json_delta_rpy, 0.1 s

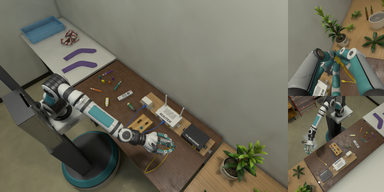R 366 -730 1161, 59 -70 -41, -28 30 -91, 15, tips 0 -14 147, 15 -6 147, 15 8 147, -8 12 147, -14 -5 147. Base. Camera 66 -902 2049, 39 46 -80, 72 -70 -5

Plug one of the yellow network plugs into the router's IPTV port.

{"arm": {"position": {"x": 4.5, "y": 1.8, "z": -14.4}, "rotation": {"roll": 0.9, "pitch": 0.4, "yaw": 1.3}, "grip": 0.14}}
